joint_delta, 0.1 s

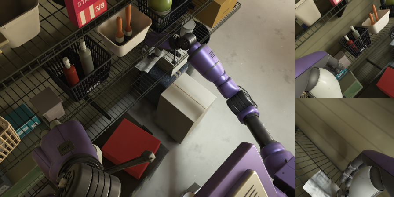R joints 84 28 -35 54 64 -55 -22, 1176 -409 662, 27 13 -96, 85 43 30, 24, tips 26 57 218, 37 107 220, 7 107 219, -22 108 213, -48 112 191. L joints 152 40 -72 97 98 -112 59, 642 280 1238, 0 0 -100, -100 0 0, 168, tips 26 19 216, 37 -182 218, 7 -183 219, -22 -184 213, -49 -181 180. Torso joints 131. Camera 409 283 1994, 33 -33 -88, -60 -79 7

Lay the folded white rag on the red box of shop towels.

R499501497512479506536505t500496500i500503500m500504500r500504500l500504500
